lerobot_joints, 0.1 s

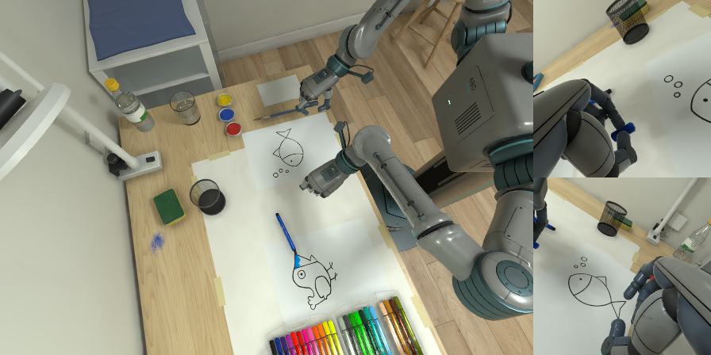R joints 163 15 17 126 -3 -1 -6, 501 -55 97, 3 22 -98, 94 33 10, 13, tips 17 25 104, 18 70 105, 6 36 87, -9 31 78, -18 32 71. L joints 115 52 64 127 29 101 -100, 501 151 40, 6 -6 -100, -84 -54 -2, 0, tips 18 -37 104, 20 -55 103, 7 -32 71, -8 -28 65, -17 -31 57. Torso joints 617. Camera 606 414 788, 4 -36 -93, -100 -1 -4
{"right_j1.pos": 163.1, "right_j2.pos": 14.6, "right_j3.pos": 17.1, "right_j4.pos": 125.7, "right_j5.pos": -3.4, "right_j6.pos": -1.1, "right_j7.pos": -6.4, "right_grip.pos": 14, "right_thumb_x.pos": 17.1, "right_thumb_y.pos": 25.2, "right_thumb_z.pos": 103.6, "right_index_x.pos": 17.5, "right_index_y.pos": 70.2, "right_index_z.pos": 105.4, "right_middle_x.pos": 6.2, "right_middle_y.pos": 36.3, "right_middle_z.pos": 86.8, "right_ring_x.pos": -8.6, "right_ring_y.pos": 31.4, "right_ring_z.pos": 78.4, "right_little_x.pos": -18.3, "right_little_y.pos": 32.1, "right_little_z.pos": 70.5, "left_j1.pos": 114.7, "left_j2.pos": 51.9, "left_j3.pos": 64.4, "left_j4.pos": 126.9, "left_j5.pos": 29.5, "left_j6.pos": 100.7, "left_j7.pos": -99.6, "left_grip.pos": 0, "left_thumb_x.pos": 18.4, "left_thumb_y.pos": -37.3, "left_thumb_z.pos": 104.0, "left_index_x.pos": 20.2, "left_index_y.pos": -55.2, "left_index_z.pos": 103.1, "left_middle_x.pos": 6.7, "left_middle_y.pos": -31.9, "left_middle_z.pos": 70.7, "left_ring_x.pos": -7.9, "left_ring_y.pos": -28.4, "left_ring_z.pos": 64.7, "left_little_x.pos": -17.0, "left_little_y.pos": -31.0, "left_little_z.pos": 56.6, "t1.pos": 616.9}

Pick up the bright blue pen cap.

{"right_j1.pos": 162.6, "right_j2.pos": 10.9, "right_j3.pos": 16.9, "right_j4.pos": 124.3, "right_j5.pos": -2.6, "right_j6.pos": -6.0, "right_j7.pos": -5.5, "right_grip.pos": 14, "right_thumb_x.pos": 16.8, "right_thumb_y.pos": 25.1, "right_thumb_z.pos": 103.5, "right_index_x.pos": 17.1, "right_index_y.pos": 70.4, "right_index_z.pos": 105.1, "right_middle_x.pos": 6.0, "right_middle_y.pos": 36.0, "right_middle_z.pos": 87.1, "right_ring_x.pos": -8.6, "right_ring_y.pos": 30.9, "right_ring_z.pos": 78.0, "right_little_x.pos": -17.9, "right_little_y.pos": 32.3, "right_little_z.pos": 71.0, "left_j1.pos": 114.0, "left_j2.pos": 55.1, "left_j3.pos": 63.7, "left_j4.pos": 135.0, "left_j5.pos": 26.6, "left_j6.pos": 100.7, "left_j7.pos": -98.5, "left_grip.pos": 0, "left_thumb_x.pos": 19.0, "left_thumb_y.pos": -45.8, "left_thumb_z.pos": 97.8, "left_index_x.pos": 21.2, "left_index_y.pos": -45.2, "left_index_z.pos": 97.1, "left_middle_x.pos": 6.7, "left_middle_y.pos": -32.9, "left_middle_z.pos": 69.7, "left_ring_x.pos": -8.0, "left_ring_y.pos": -28.4, "left_ring_z.pos": 63.2, "left_little_x.pos": -16.6, "left_little_y.pos": -31.1, "left_little_z.pos": 57.2, "t1.pos": 617.6}
